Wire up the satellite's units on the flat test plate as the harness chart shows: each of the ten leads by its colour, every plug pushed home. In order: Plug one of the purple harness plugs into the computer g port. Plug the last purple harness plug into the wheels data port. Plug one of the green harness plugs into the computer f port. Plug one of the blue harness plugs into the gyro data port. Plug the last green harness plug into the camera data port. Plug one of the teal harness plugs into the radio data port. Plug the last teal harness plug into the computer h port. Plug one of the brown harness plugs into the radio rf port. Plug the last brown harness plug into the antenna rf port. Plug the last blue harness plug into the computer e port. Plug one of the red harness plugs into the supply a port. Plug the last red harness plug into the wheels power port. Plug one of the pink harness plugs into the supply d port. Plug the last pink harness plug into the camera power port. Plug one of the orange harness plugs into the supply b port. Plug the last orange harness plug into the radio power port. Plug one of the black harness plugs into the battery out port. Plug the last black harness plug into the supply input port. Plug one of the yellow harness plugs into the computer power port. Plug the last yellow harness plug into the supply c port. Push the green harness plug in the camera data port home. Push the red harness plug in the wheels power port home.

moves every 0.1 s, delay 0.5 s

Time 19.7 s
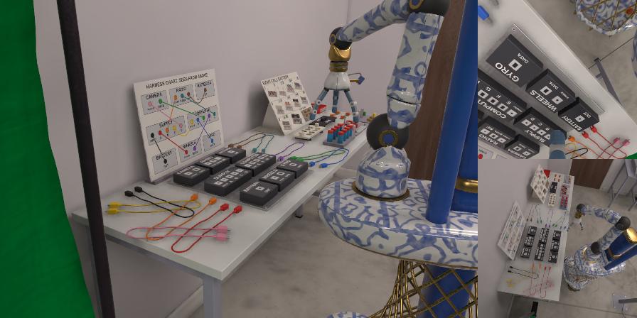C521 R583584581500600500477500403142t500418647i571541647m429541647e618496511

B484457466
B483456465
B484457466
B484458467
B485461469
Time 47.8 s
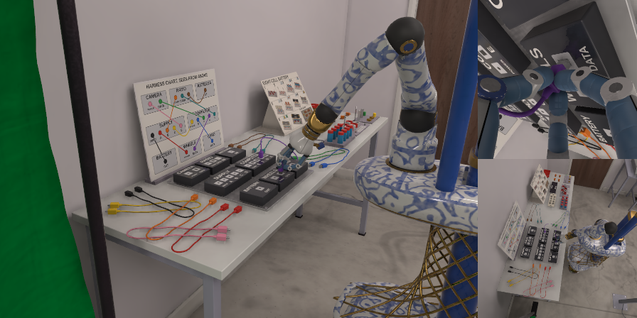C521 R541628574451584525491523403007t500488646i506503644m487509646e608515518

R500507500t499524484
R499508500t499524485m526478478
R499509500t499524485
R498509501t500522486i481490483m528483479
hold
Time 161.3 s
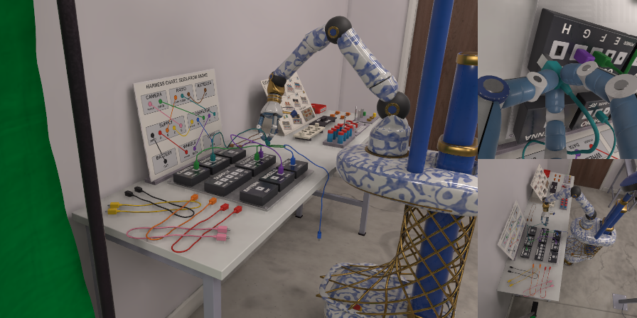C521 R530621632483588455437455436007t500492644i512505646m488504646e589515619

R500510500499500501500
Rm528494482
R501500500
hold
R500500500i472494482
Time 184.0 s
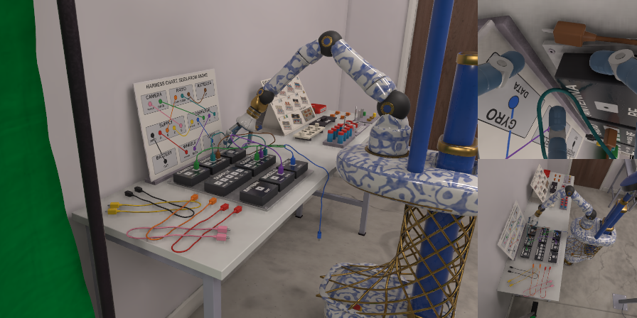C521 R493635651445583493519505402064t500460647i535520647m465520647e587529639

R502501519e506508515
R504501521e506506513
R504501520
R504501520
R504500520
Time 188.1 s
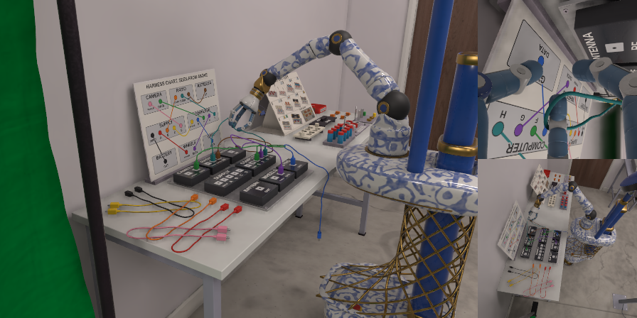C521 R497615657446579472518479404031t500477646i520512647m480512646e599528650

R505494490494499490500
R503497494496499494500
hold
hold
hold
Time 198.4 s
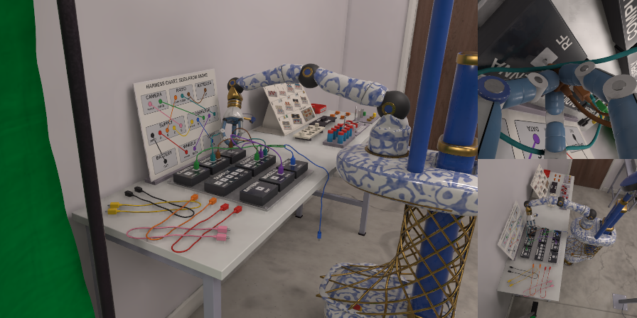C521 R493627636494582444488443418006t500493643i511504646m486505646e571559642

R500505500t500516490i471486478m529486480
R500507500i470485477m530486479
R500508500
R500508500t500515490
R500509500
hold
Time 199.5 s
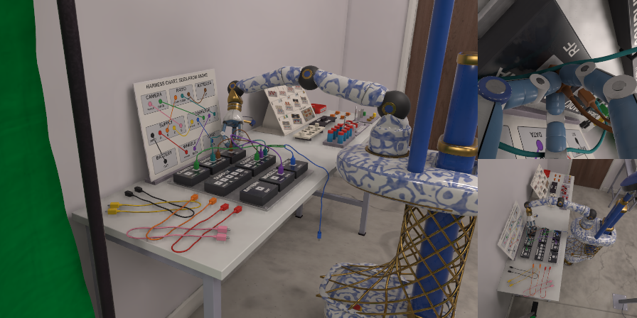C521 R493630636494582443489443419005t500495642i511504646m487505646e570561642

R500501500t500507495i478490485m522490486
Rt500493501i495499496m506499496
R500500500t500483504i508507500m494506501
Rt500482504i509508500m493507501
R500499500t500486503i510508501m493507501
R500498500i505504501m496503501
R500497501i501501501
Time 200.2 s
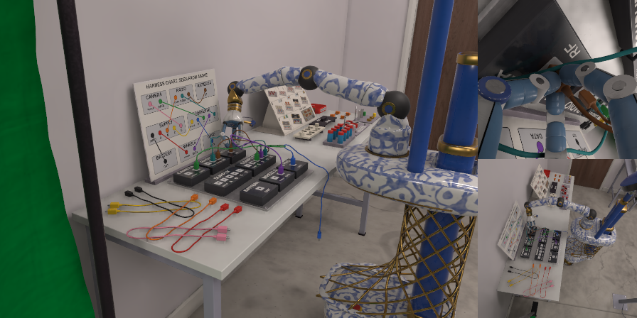C521 R493631636494582443489443419006t500494643i511504646m486505646e570561642

R500495501t500495502
R500491500m501499500
R500487499t500499501
R500484499501500500500t500502500
R500480500506500499500
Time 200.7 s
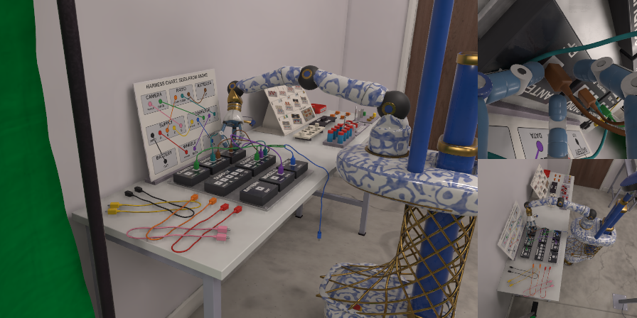C521 R493630636494582444488443418032t500478646i521512646m479512647e570561642

R500476499512500499500t500502499
R500470497517500498500
R500466498520500497500
R499464498521500497500
R500465497521500498500
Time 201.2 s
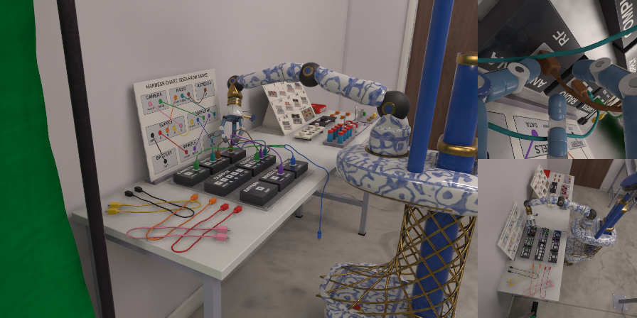C521 R493624636494583445488445417032t500475647i520512647m480512647e571558642

R500470497519500498500
R500476498515500498500
R500487499509500498500
R500495500
hold
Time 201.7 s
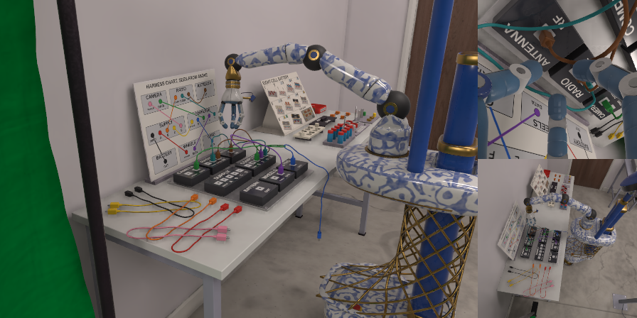C521 R493609636497596472487472405031t500476646i520512647m480512647e572541631

hold
hold
hold
hold
R500501499
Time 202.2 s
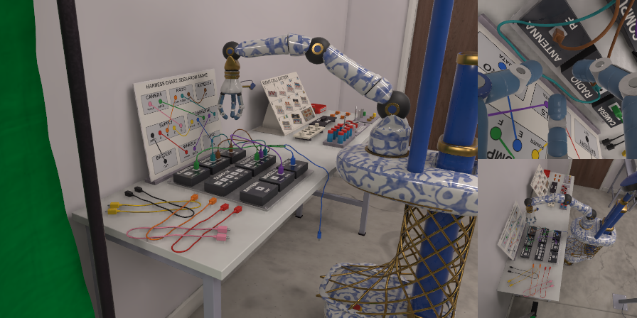C521 R493599636499600494486494401031t500476646i520512647m480512647e573533622

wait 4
B499503500
B497508500
B495512500
B494516500
B492519500
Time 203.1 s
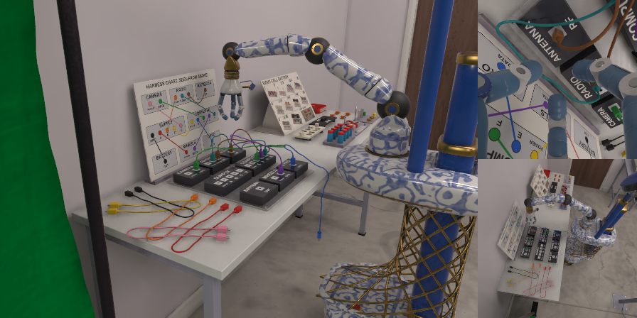C521 R493599636499600494486494401031t500476646i520512647m480512647e572534622

B491523500
B490527500
B488530500
B486533500
B486536500
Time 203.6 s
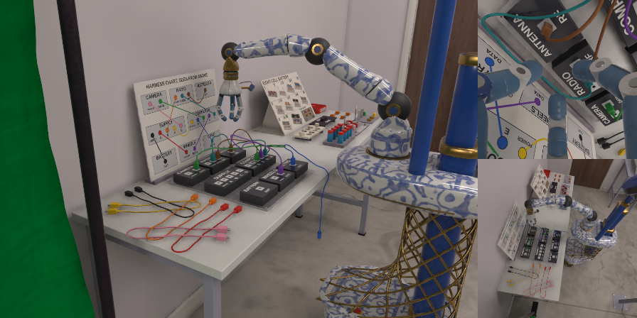C521 R492599630499600494486494401031t500476646i520512647m480512647e571534617

B485539500
B484540501
B483542500
B482544500
B482546500
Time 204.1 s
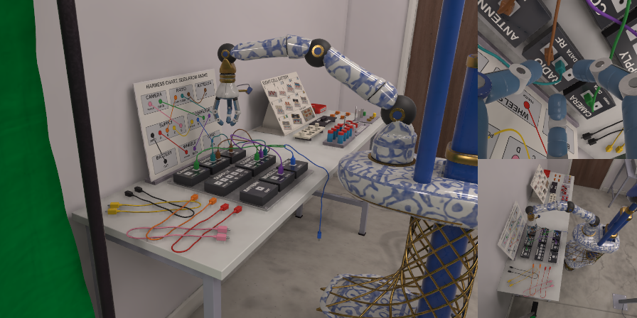C521 R489599613499600494486494401031t500476646i520512647m480512647e569534601

B482546500
B481546500
B481546501
B482546501
B482545500
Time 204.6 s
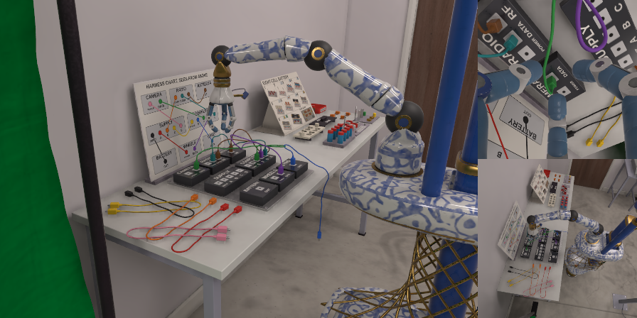C521 R485599591499600494486494401031t500476646i520512647m480512647e565534577

B482544500
B483543500
B484541500
B484540500
B485537500
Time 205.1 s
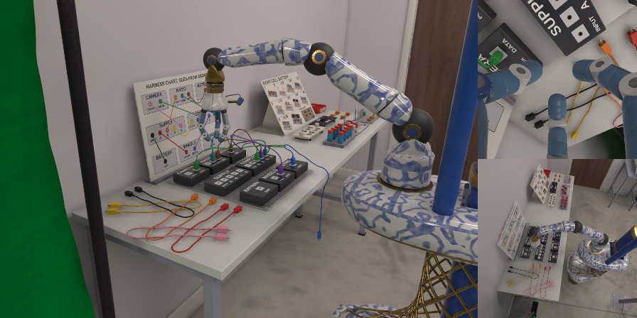C521 R480599564499600494487494401031t500476646i520512647m480512647e560534550

B486534500
B488531500
B489528500
B490524501
B492521500
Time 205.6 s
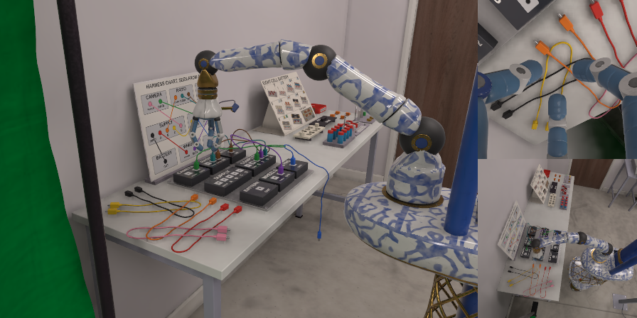C521 R476599538499600494487494401031t500476646i520512647m480512647e556534526

B494518500
B495513500
B496509500
B498505500
hold
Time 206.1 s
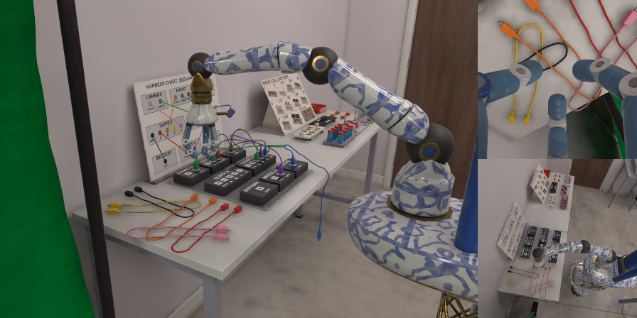C521 R473599521499600494487494401031t500476646i520512647m480512647e553534509

hold
hold
hold
hold
hold
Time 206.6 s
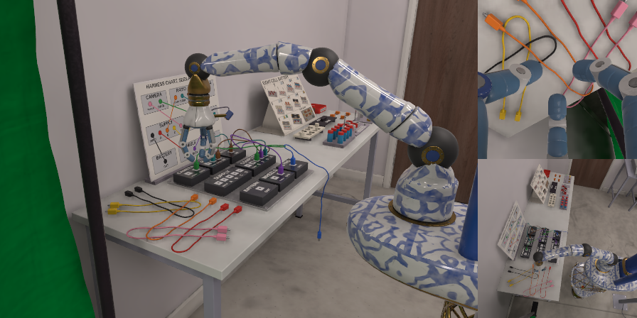C521 R472599516499600494487494401031t500476646i520512647m480512647e552534502

R513499509
R527498518
R538496526
R544496530
R551496535500502500500
R556496538500505501500
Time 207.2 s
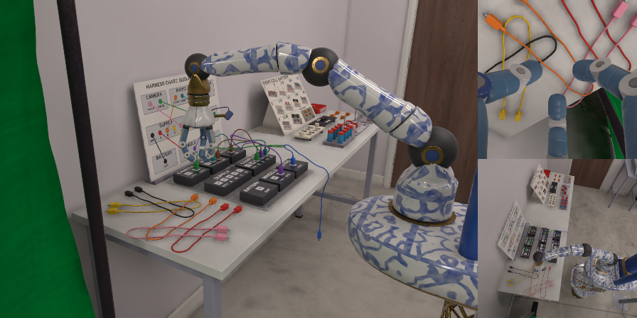C521 R472599516499600494487494401031t500476646i520512647m480512647e552534502

R559495539501508502500
R559495539501510503500
R558496539501512504500
R558496539501513504500
R559496539501514505500
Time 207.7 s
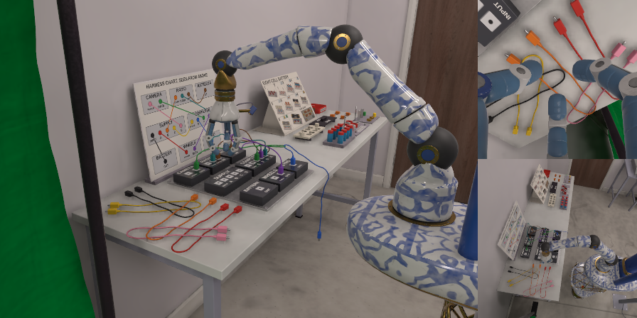C521 R492598530498600494485494401031t500476646i520512647m480512647e569518508

R559497539500515505500
R559498539500517506500
R558498539500517506500
R559499538499517507500
R559501538498518507500
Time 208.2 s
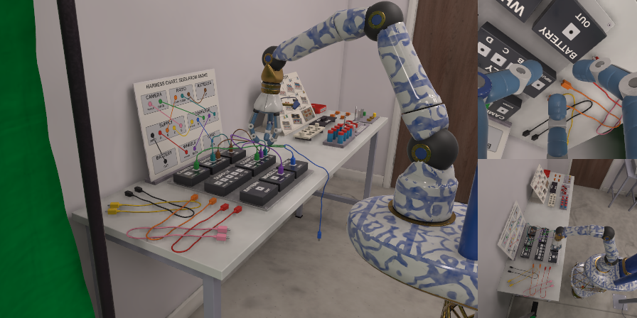C521 R521596549491600497469494405031t500476646i520512647m480512647e591506508

R560504537498518507500
R561507536498518508500
R561510534498518509500
R560515532497518509500
R558525528496518509500
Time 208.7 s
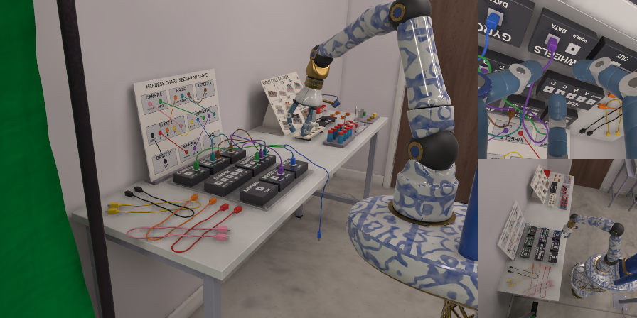C521 R555595573477597502441488420031t500476646i520512647m480512647e606502507

R555535522496517509500
R545548515496516509500
R534558508495516509500
R521565502495516509500
R511568498495515508500
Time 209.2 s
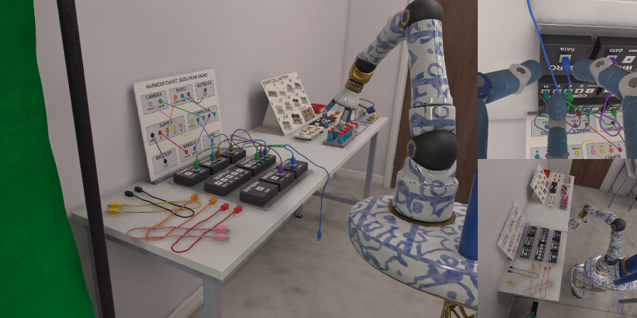C521 R588600592463593507421473446031t500476646i520512647m480512647e617505516

R503570494495514508500e522538529
R497570492495513508500
R493570491495512507500
R492570492495511507500
R489567494496509506500
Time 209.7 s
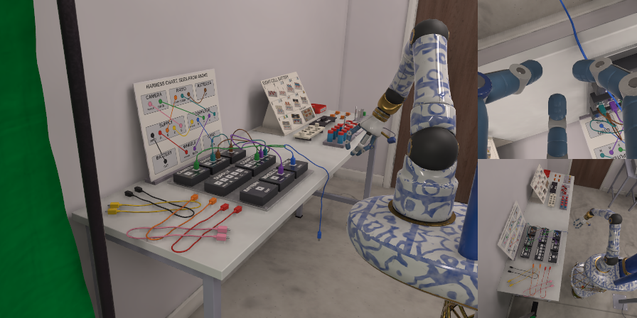C521 R608623600452587511415456472031t500476646i520512647m480512647e632518533

R487563495497507505500
R484556498498505503500
R483549501e499547511
R481541502e492537509
R483534503
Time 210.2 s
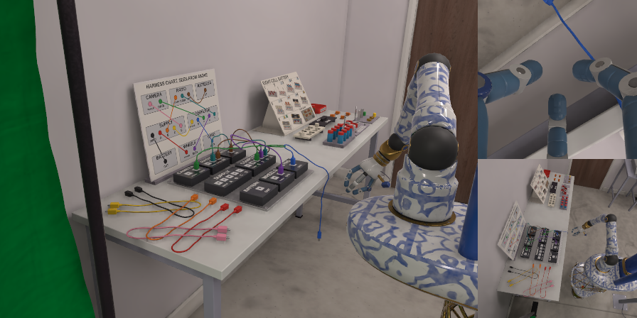C521 R608664596441580515420441500031t500476646i520512647m480512647e645544547

R485526503
R489519502
R493511501
hold
hold
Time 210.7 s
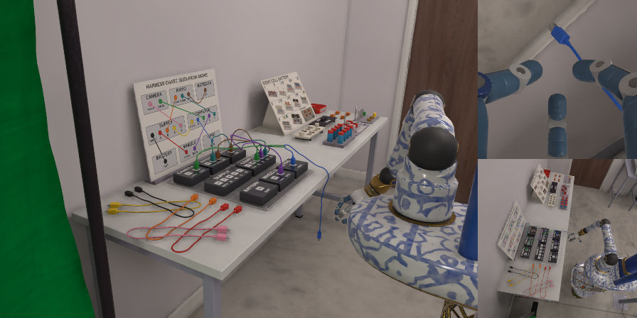C521 R601691596438577516423436509031t500476646i520512647m480512647e648571554

hold
hold
hold
R500499500
hold
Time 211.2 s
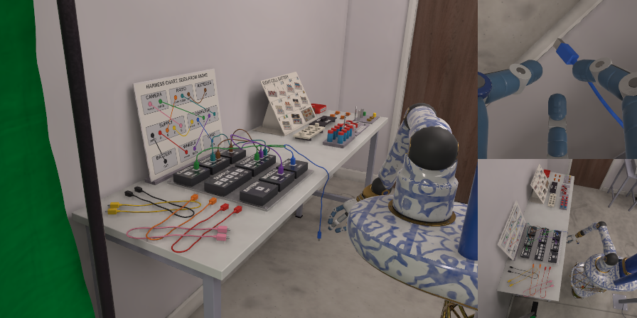C521 R596703596438577516423437508031t500476646i520512647m480512647e645580555

R500499500
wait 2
R492508501500500501500
R484516501499499502500
R481518502499499502500
R482517502499500502500
R486514502
R490509502
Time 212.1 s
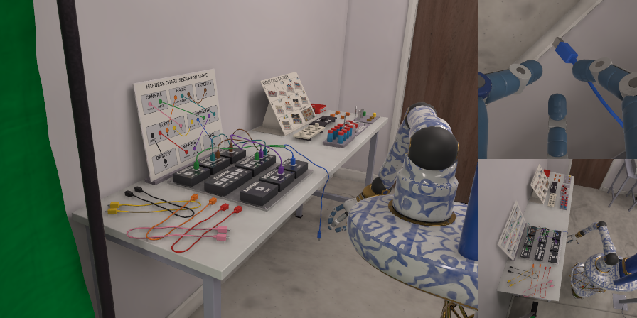C521 R595702597439577516423437508031t500476646i520512647m480512647e646579555

R495504501500500500500
hold
R500500500
hold
Rt500502500i497498500m503498500
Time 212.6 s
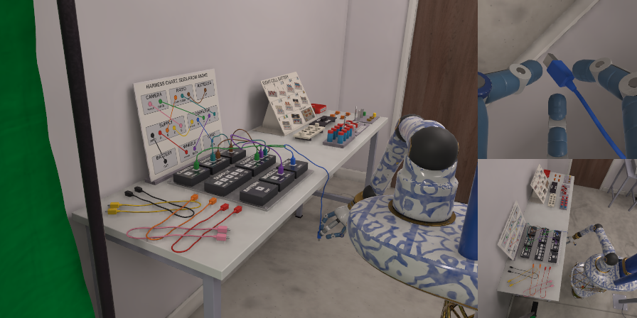C521 R587711598436575514425434509031t500476646i520512647m480512647e639590557

R500500500t500505500i495497500m505497500
hold
Rt500505500i495497499m505497499
Rt500505500i495497499m505497499
R500500500i495497500m504498500
Rt500505500i499500500m500501500
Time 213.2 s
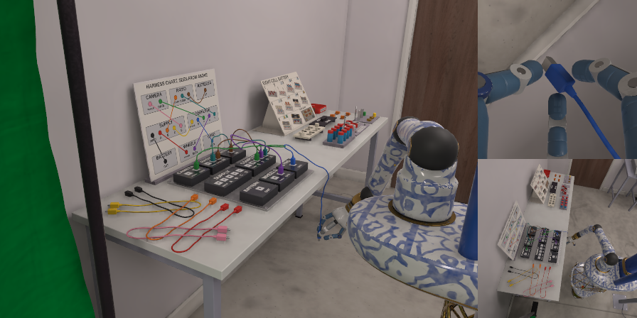C521 R585712598436575514425434509028t500477646i519511647m481511647e638591557

Rt500505500i500501500
Rt500503500i498499499m502500499
Rt500501499i493496497m507496498
Rt500503497i489494495m511494495
Rt500505496i487493493m513493493
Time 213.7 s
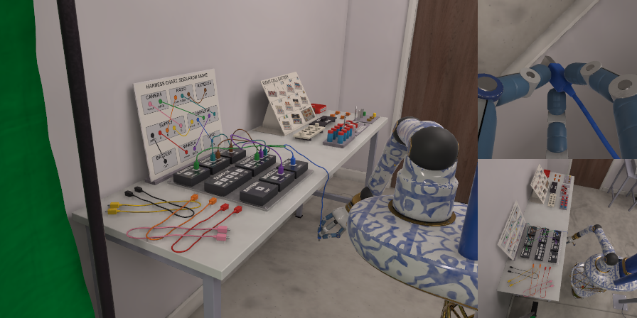C521 R585712598436575514425434509015t500485646i514508647m486507647e638591557

Rm512495494
Rm512496494
Rt500503499i487496494
hold
hold
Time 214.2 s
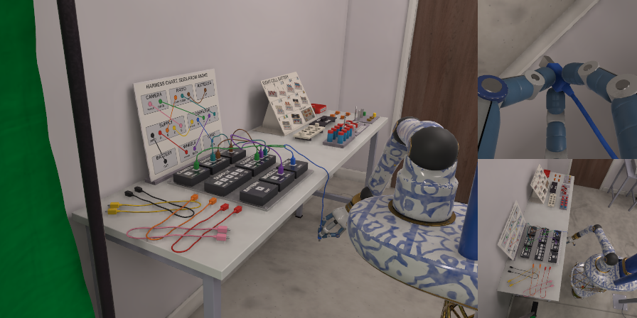C521 R585712598436575514425434509010t500490645i513505647m487505646e638591557

hold
Ri487497494
hold
hold
Rm513497494
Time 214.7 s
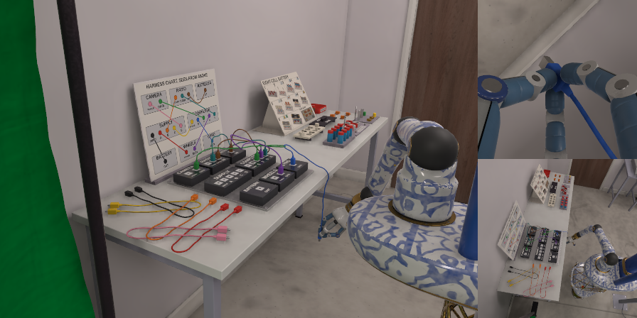C521 R585712598436575514425434509009t500491644i513505646m487505646e638591557

hold
R501499500
R503497499
Ri486497494
Rt500502499
Rm513498494
hold
R502498500t500504498i484495492m516496493
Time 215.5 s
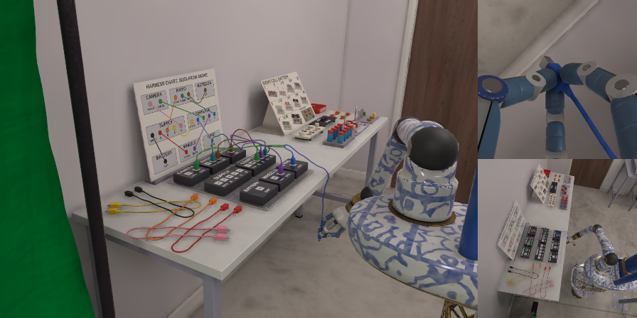C521 R585712598436575514425434509009t500491644i513505646m487505646e638591557

R510490499t500509495i477492486m522492487
R518480497t500510494i476491485m523492486
R522468495m523492486
R522459495t500508496i476491485
R520450495e510450494
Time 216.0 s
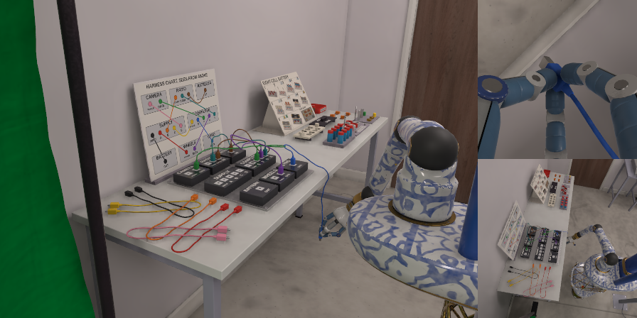C521 R586711598436575514425434509009t500491644i513505647m487505646e639590557

R516444496499500500500m524492485e503444492
R512442496498503499500t500507496i476492484e498442489
R508442495495507498500
R505442495493510496500i475492484
R502441495493513495500m524493485
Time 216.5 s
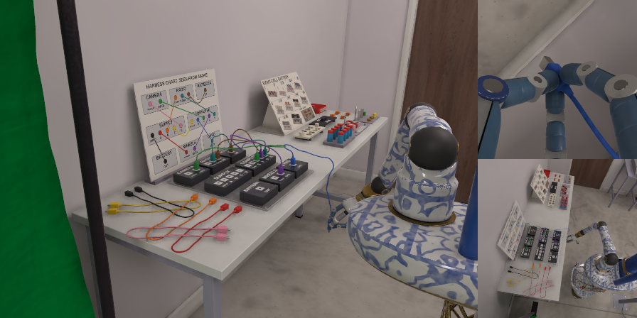C521 R595698596436575515425435509007t500493643i512505646m487505646e646577555

R499439495493516495500
R497440494492518495500
R495440494492520495500
R493440494492521495500
R491440493493523495500
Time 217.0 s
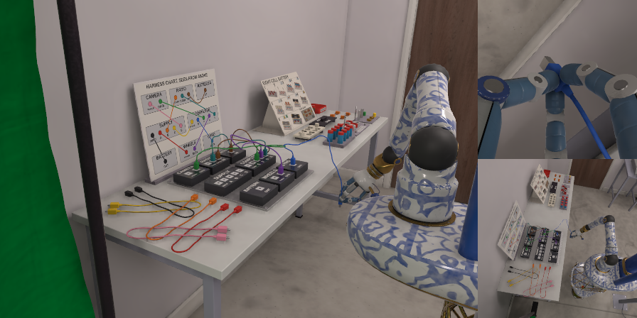C521 R602668594441579517424439520006t500493643i512505646m487505646e645545548

R488441493494524494500
R482442493495525494500t500506497i475493484m525493485
R476444494496527495500
R467450495498527496500
R459457497499527496500m525494485
